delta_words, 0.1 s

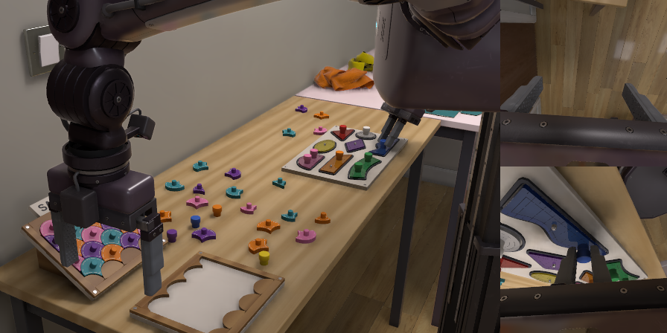R 381 570 1487, -45 86 -25, 48 0 -88, 18. L -156 374 559, 0 100 0, 89 0 -46, 110. Base. Camera 609, 1 40 92, 100 -1 0

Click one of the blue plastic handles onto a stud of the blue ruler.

R left 3 down 12 near 3 tipaway 0 close 18 L right 0 tipaway 0 B500500500
